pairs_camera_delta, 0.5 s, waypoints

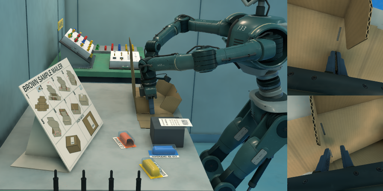R 22 -34 1957, -12 99 -3, 9 -2 -100, 27. L 36 68 1742, 10 94 31, 8 31 -95, 3. Base. Camera 1398, 4 -95 -30

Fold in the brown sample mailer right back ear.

R: position x=-24 y=-23 z=+81 rotation rx=-8.7 ry=+0.3 rz=+0.8 grip=-27 | L: position x=+1 y=+14 z=+3 rotation rx=+0.1 ry=+0.4 rz=-1.2 grip=+2 | base forward=-1 left=+0 turn_left=+0.0
